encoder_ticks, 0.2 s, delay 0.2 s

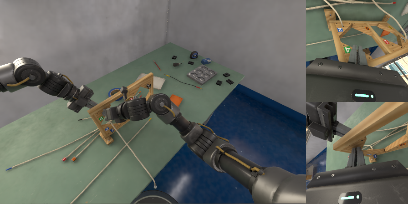R joints 39 -6 -48 95 -56 -48 -86, 477 213 229, 30 77 -56, 62 -61 -50, 4. L joints 79 56 -87 102 -59 16 -3, 513 259 215, 4 -58 -82, 62 -63 47, 5. Torso joints 854. Base. Head 0 50. Camera 127 0 725, 64 0 -77, 0 -100 0
2493,1975,1502,3132,1408,1500,1067,4,2946,2682,1064,3206,1380,2226,2012,5,854,0,0,2048,2047,2616

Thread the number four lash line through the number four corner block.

2494,1974,1502,3131,1406,1500,1068,24,2946,2682,1064,3206,1380,2226,2012,0,854,0,0,2048,2046,2616
